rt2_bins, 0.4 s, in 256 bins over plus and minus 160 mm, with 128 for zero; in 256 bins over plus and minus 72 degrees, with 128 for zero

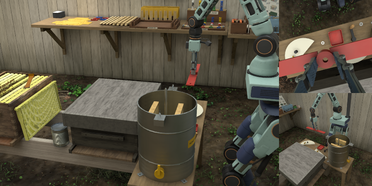R 388 -191 368, -1 1 -100, 0 100 1, 43. Base. Camera 232 1605 1000, 24 -88 -40, -97 -25 -2

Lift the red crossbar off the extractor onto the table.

0 120 85 63 129 128 128 193 128 128 128
